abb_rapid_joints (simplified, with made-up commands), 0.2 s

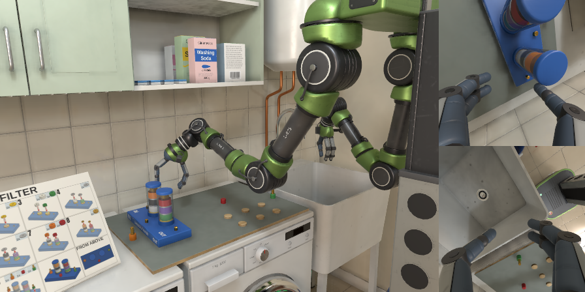R joints 7 1 137 -14 -99 -165, 444 -295 190, 0 0 -100, -87 49 0, 52, tips 0 -35 145, 12 34 147, -12 34 146. L joints 4 27 88 -46 -81 -127, 672 370 155, 13 25 -96, 43 86 28, 71, tips 0 46 145, 12 -43 147, -12 -42 146. Torso joints 671. Base. Camera -409 932 546, 78 -59 -21, -60 -80 -3
T_ROB_R: MoveAbsJ [7.3,0.6,136.8,-14.3,-99.2,-165.4], v10, fine, tool0;
T_ROB_R: g_MoveTo 52.4;
T_ROB_R: Set_thumb [0.0,-35.1,145.0];
T_ROB_R: Set_index [11.5,34.5,146.9];
T_ROB_R: Set_middle [-11.5,34.3,146.4];
T_ROB_L: MoveAbsJ [3.6,26.7,87.8,-46.4,-81.0,-127.3], v10, fine, tool0;
T_ROB_L: g_MoveTo 71.3;
T_ROB_L: Set_thumb [0.0,46.1,145.3];
T_ROB_L: Set_index [11.5,-42.5,146.7];
T_ROB_L: Set_middle [-11.5,-42.0,146.4];
Set_torso [670.5];
Set_base [0.0,0.0,0.0];

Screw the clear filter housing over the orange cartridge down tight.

T_ROB_R: MoveAbsJ [7.2,0.6,137.0,-14.4,-99.2,-165.3], v10, fine, tool0;
T_ROB_R: g_MoveTo 53.1;
T_ROB_R: Set_thumb [0.0,-35.3,145.0];
T_ROB_R: Set_index [11.5,35.3,146.9];
T_ROB_R: Set_middle [-11.5,34.6,146.5];
T_ROB_L: MoveAbsJ [3.7,21.1,96.4,-46.1,-83.5,-129.4], v200, fine, tool0;
T_ROB_L: g_MoveTo 65.6;
T_ROB_L: Set_thumb [0.0,40.8,145.3];
T_ROB_L: Set_index [11.5,-42.9,146.7];
T_ROB_L: Set_middle [-11.5,-42.8,146.4];
Set_base [0.2,0.1,0.0];
